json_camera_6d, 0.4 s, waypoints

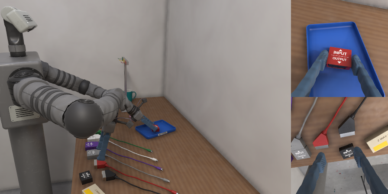R -195 239 975, -27 93 26, 24 32 -92, 66. L 47 184 1402, 70 59 39, 24 32 -92, 54. Camera 663, 2 -94 -33
{"right": {"position": [-0.195, 0.239, 0.975], "rotation": [0.934, 0.182, 0.309, 0.239, 0.325, -0.915], "gripper": 0.066}, "left": {"position": [0.047, 0.184, 1.402], "rotation": [0.670, -0.738, -0.086, 0.235, 0.321, -0.917], "gripper": 0.054}}

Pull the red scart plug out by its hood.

{"right": {"position": [-0.193, 0.241, 0.970], "rotation": [0.933, 0.185, 0.309, 0.241, 0.318, -0.917], "gripper": 0.066}, "left": {"position": [0.047, 0.186, 1.403], "rotation": [0.670, -0.738, -0.086, 0.235, 0.321, -0.918], "gripper": 0.039}}
